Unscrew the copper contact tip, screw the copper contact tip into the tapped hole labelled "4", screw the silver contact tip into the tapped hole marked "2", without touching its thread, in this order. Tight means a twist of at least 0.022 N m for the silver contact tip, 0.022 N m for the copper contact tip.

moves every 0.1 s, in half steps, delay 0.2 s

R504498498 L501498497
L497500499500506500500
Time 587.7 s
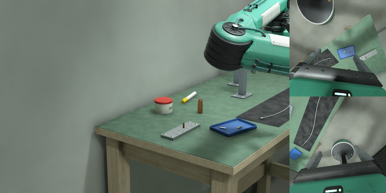C517 R688578677500600500599500511110e776538648 L595597615500600501400500490110e547561537

L491502500500516500500
L479508504500534500500
L464516509500554500500
L450522512500572500500
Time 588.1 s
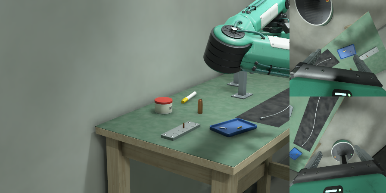C517 R688578677500600500599500511110e776538648 L594598615500600500400500499110e547563538

L440528515501584502500
L432532517501590502500e500592513
L426534517501592502500e503558496
R503498496 L423534517499592503500e503526492
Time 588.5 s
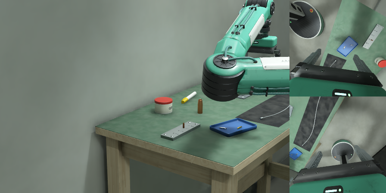C517 R688578677500600500599500511110e776538648 L582604619500600501415500553110e545581540

L420534518499592503500e502512490
L419536521501592502500e502508495
L417538522501592502500e501504497
L419538521501590502500e499494498
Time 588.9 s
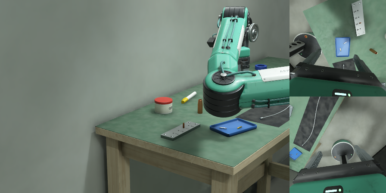C517 R688577677500600500599500511110e776538648 L564612624501600500470500595110e546591539

L419536521501590502500e497478499
L421538520501592502500e497472504
L424538518503592501500e496456502
L430540517503586501500e496440502
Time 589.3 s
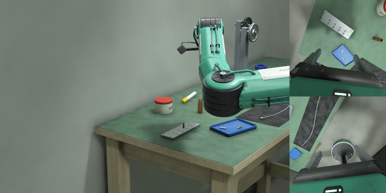C517 R688578677500600500599500511110e776538648 L546621629501600499538500593110e546591539

L438544516501574502500e496426511
L454544512501552502500e499432516
L473546505501532502500e501452515
L489540501503518501500e501472511
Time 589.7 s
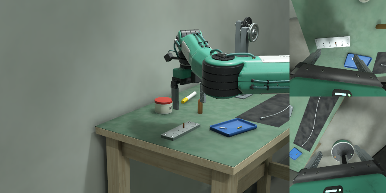C517 R688578677500600500599500511110e776538648 L531631633501600499584500555110e545580540

L497524499
L503510496
L503502496
L503498496
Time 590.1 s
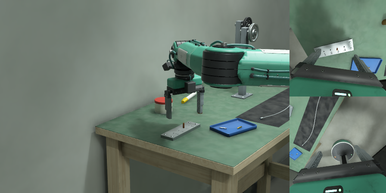C517 R688578677500600500599500511110e776538648 L529639633500600500589500545110e545575542

hold
hold
hold
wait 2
L505494493
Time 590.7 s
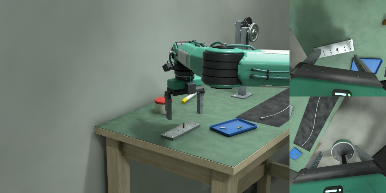C517 R688578677500600500599500511110e776538648 L529639634500600500589500545110e545575542

hold
L504494494
hold
hold
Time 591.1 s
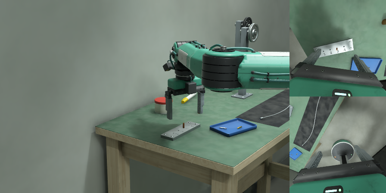C517 R688578677500600500599500511110e776538648 L529639633500600500589500545110e545577541

hold
L500504496500504500492
L495510496500508500500
L495518496501512502500
L498522496501514502492
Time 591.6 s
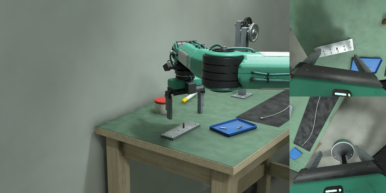C517 R688578677500600500599500511110e776538648 L529639633500600500590500544110e545576541

L500526496500514500500
L501526497500514500492
L503520496500510500500
L503512496500506500492
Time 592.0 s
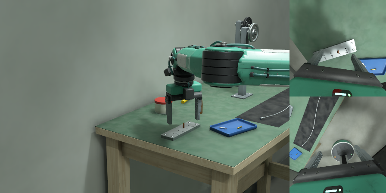C517 R688578677500600500599500511110e776538648 L528645633500600500594500535094e545574543

L503506496
L503500496500500500492
hold
L502496495501500502492
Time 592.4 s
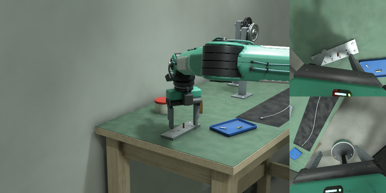C517 R688578677500600500599500511110e776538648 L528649633500600500596500530078e545572544

hold
L503496496500500500492
hold
L503496496500500500492
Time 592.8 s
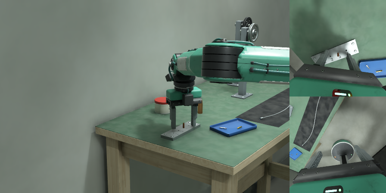C517 R688578677500600500599500511110e776538648 L528649633499600500596501530062e545573544

hold
L502496495500500500492
hold
L503496496500500500492
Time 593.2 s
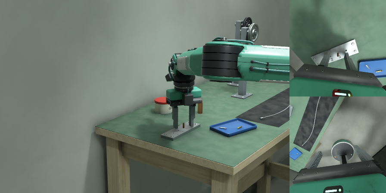C517 R688578677500600500599500511110e776538648 L528649633500600500596500530046e545572544

hold
L503496496500500500492
hold
L503496496501500502492
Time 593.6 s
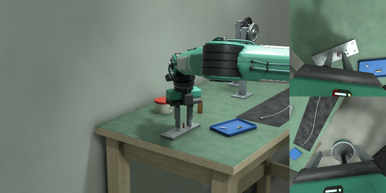C517 R688578677500600500599500511110e776538648 L528649633500600499596500530030e545572544

hold
L502498495502500499494
hold
L502498495500500500497
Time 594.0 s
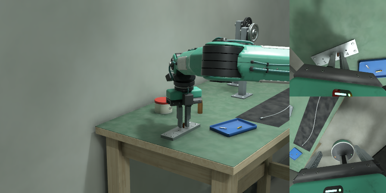C517 R688578677500600500599500511110e776538648 L528649633499600500596501530014e545572544

hold
hold
hold
L500496496500462500500
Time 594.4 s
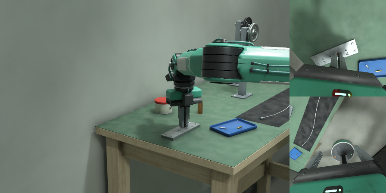C517 R688578677500600500599500511110e776538648 L528649633500600500596500530005e545573544

L500496496500424500500
L500496496499406503500
L500496496499400503500
L500496496499396503500
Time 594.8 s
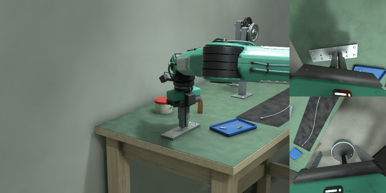C517 R688578677500600500599500511110e776538648 L528649633501600500579499562005e545573544

L500496496499396503500
L500498496499394503500
L500498496501394502500
L500498496501396502500
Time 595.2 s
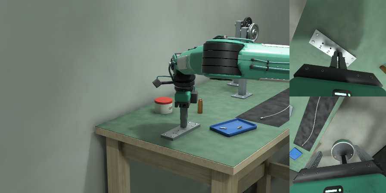C517 R688578677500600500599500511110e776538648 L528649634500600500512500599005e545571544

L499498494498394501500
L499498494498394501500
L499498494499394503500
L499498494499394503500
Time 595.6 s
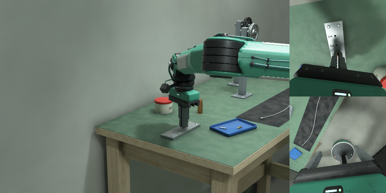C517 R688578677500600500599500511110e776538648 L528649634500600500438500578005e545569545

L501498493498396501500
L501498493498396501500
L501498493499394503500
L501498493499394503500
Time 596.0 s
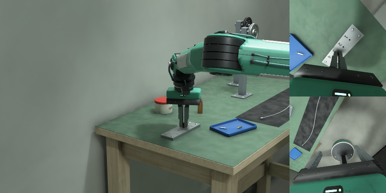C517 R688578677500600500599500511110e776538648 L528649634500600500401500511005e546568545

L501498493498394501500e504478512
L501498493500394500500
L501498493498394501500e505476513
L501498493498394501500
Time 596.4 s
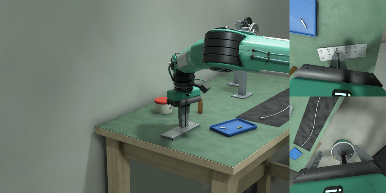C517 R688578677500600500599500511110e776538648 L528649634500600500423500436005e546565546

L502498495498396501500
L502498495498396501500e506472517
L502498495498394501500
L502498495498394501500
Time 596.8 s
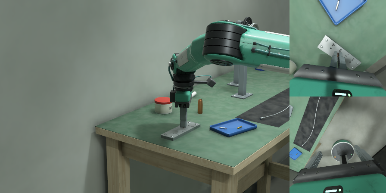C517 R688578677500600500599500511110e776538648 L528649634500600500491500400005e547561547

L502498495501396502500
L502498495501396502500e507474519
L502498495498394501500
L502498495498394501500
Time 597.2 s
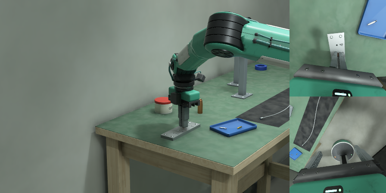C517 R688578677500600500599500511110e776538648 L528649634500600501565501424005e548556550

L502498495498400501500e510474524
L502498495498424501500
L500498496499452503500
L500498496501476502500
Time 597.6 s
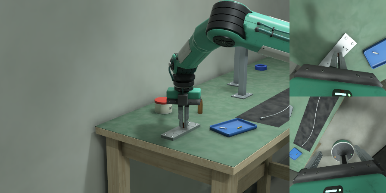C517 R688578677500600500599500511110e776538648 L528649634500600500599500489005e550550553

L500498496500492500500
hold
hold
L503496496500500500500
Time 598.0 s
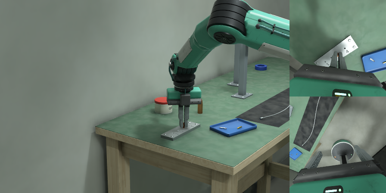C517 R688578677500600500599500511110e776537648 L528649634500600500600500505005e551548554

hold
hold
hold
L501496497500500500510
L501496497500500500509
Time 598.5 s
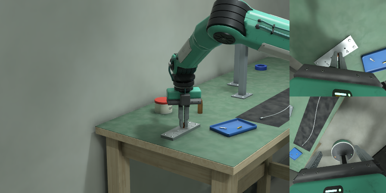C517 R688578677500600500599500511110e776537648 L528649634501600501600499505005e551548554

L503496496500502500500
L503498496499530503500
L501498497499566503500
L501498497500588500500
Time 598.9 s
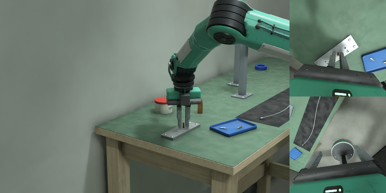C517 R688578677500600500599500511110e776537648 L528648633500600500600500501014e551548554

L503498496499598498500e491528491
L503498496500602500500
L503496496500602500500
L504496498500604500500e494524496
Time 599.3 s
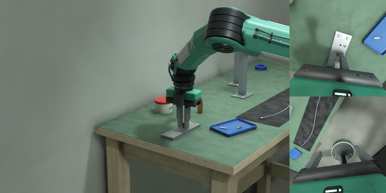C517 R688578677500600500599500511110e776538648 L528649633500600500578500438014e549553551

L502496499500604500500
L503496496499602498500
L503496496499604498500
L503498496502604499500e496516497
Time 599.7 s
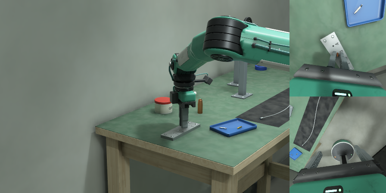C517 R688578677500600500599500511110e776538648 L528649633499600500511500401014e547558549

L503498496500604500500
L503496496500602500500
L503496496500602500500
L502496495500602500500
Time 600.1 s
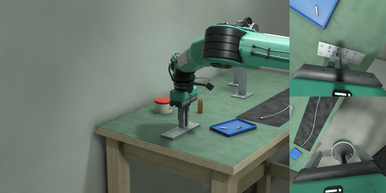C517 R688578677500600500599500511110e776537648 L528649633500600500437500422014e546563547

L503496496500602500500
L503496496500604500500
L502498495500604500500
L503496496500604500500
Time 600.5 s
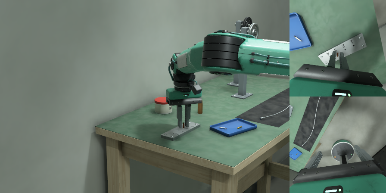C517 R688578677500600500599500511110e776537648 L528648633500600500401500490014e546567545

L503496496500604500500
L503496496500602500500
L503496496500602500500
L502496495500602500500
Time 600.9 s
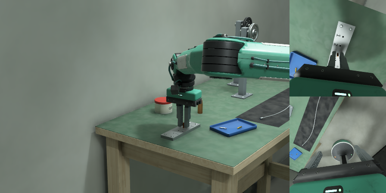C517 R688578677500600500599500511110e776537648 L528649633500600500423500564014e545570544

L502496495500604500500
L503496496500604500500
L503496496500604500500
L503496496500604500500
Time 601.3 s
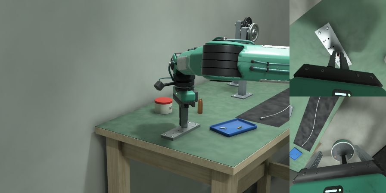C517 R688578677500600500599500511110e776537648 L528648633500600500490500600014e545572544

L503496496499602498500
L503496496499604498500
L503496496502602499500
L502498495502580499500
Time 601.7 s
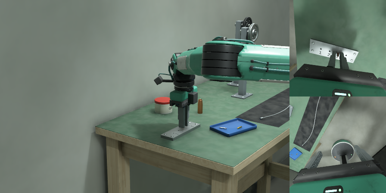C517 R688578677500600500599500511110e776537648 L528648633500600499564501577014e545572544

L502496495500552500500
L503496496500526500500
hold
hold
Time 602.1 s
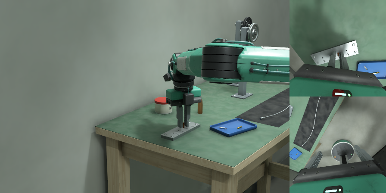C517 R688578677500600500599500511110e776537648 L528648633500600500594500534014e545573544

L502496495500498500496
hold
L503496496500500500496
L503496496501500502497
hold
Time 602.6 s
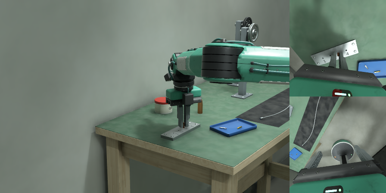C517 R688578677500600500599500511110e776537648 L528648633500600500594500533009e545573544

L503498496500500500500
L500498496500500500497
hold
hold
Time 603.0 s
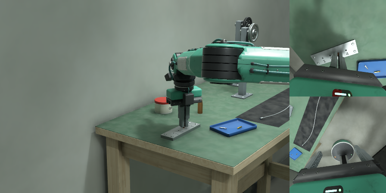C517 R688578677500600500599500511110e776537648 L528648633500600500594500533005e545573544

L500498496500500500504
hold
hold
hold
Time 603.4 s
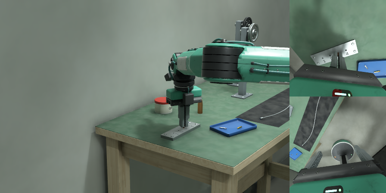C517 R688578677500600500599500511110e776537648 L528648633500600500594500533004e545573544

hold
L500498496501464502500
L500498496499426503500
L500498496498406501500
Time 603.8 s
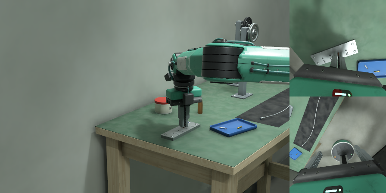C517 R688578677500600500599500511110e776537648 L528648633500600500593500536004e545573544

L500498496501400502500
L500498496499396503500
L500498496498396501500
L500498496499394503500
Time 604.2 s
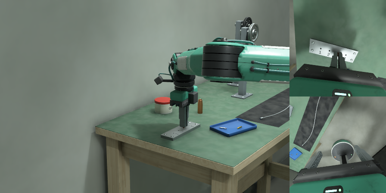C517 R688578677500600500599500511110e776537648 L528648633500600500547500588004e545572544

L500498496499394503500
L499498494501396502500
L499498494499396503500
L499498494498394501500
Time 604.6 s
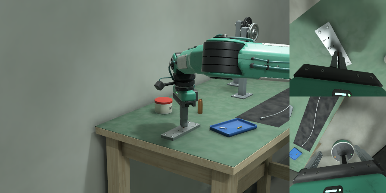C517 R688578677500600500599500511110e776537648 L528648634500600500470500595004e545570544

L499498494498396501500
L499498494499396503500
L501498493499394503500
L501498493498396501500
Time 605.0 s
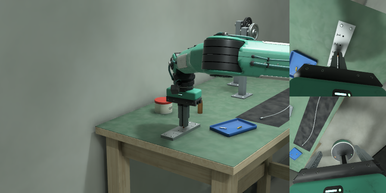C517 R688578677500600500599500511110e776537648 L528648634500600500411500546004e545569545

L501498493498396501500
L501498493498396501500e504478512
L501498493498396501500
L501498493498394501500
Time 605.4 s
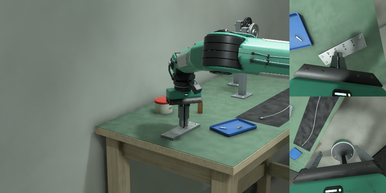C517 R688578677500600500599500511110e776537648 L528648634500600500405500470004e546567545

L501498493498394501500
L501498493499396503500e504478512
L501498493499396503500
L502498495498396501500e505476515
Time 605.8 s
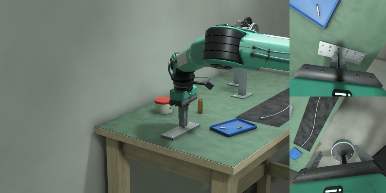C517 R688578677500600500599500511110e776538648 L528648634500600500454500411004e546563547

L502498495500394500500
L502498495499394503500e506474517
L502498495498396501500
L502498495498396501500e508472521
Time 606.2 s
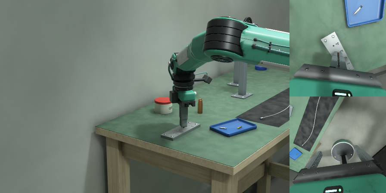C517 R688578677500600500599500511110e776538648 L528648634500600500531500405004e547559548

L502498495499396503500
L502498495499398503500
L502498495498402501500e510474524
L502498495498426501500
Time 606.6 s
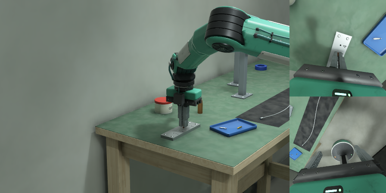C517 R688578677500600500599500511110e776537648 L528648633500600500589500455004e549553551

L500498496499454503500
L500498496500478500500
hold
hold
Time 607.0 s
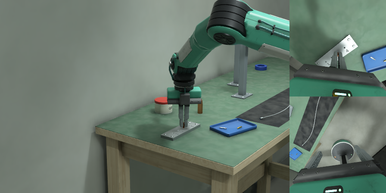C517 R688578677500600500599500511110e776538648 L528648633500600500600500502004e550548554

L501498497500500500500
hold
hold
hold
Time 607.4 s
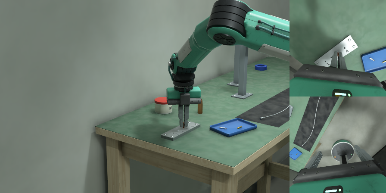C517 R688578677500600500599500511110e776537648 L528648633501600500600499504004e550549554

L501498497500502500510
hold
hold
hold
L504494498501502502500
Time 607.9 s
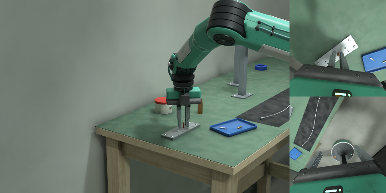C517 R688578677500600500599500511110e776538648 L528648633501600500600499504014e550549554

L503496496499530503500
L503498496498566501500
L503500496500588500500
L501498497500598500500e493524490
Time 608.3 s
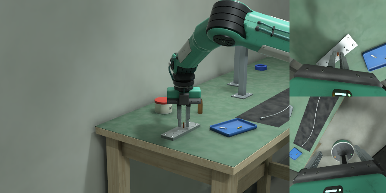C517 R688578677500600500599500511110e776538648 L528648633500600500599500487014e550549553

L501496497500602500500
L503496496500602500500
L503496496502602499500
L503496496500604500500e495518496
